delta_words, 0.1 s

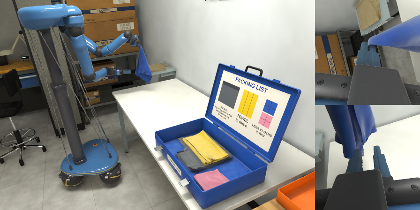R -316 602 2044, 98 13 13, 14 0 -99, 24. L -202 368 2088, 28 57 77, -20 82 -53, 2. Base. Camera 850, -3 43 90, 100 7 0

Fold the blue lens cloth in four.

R right 11 down 3 away 6 cw 1 tipright 1 close 3 L right 0 open 2 B500500500
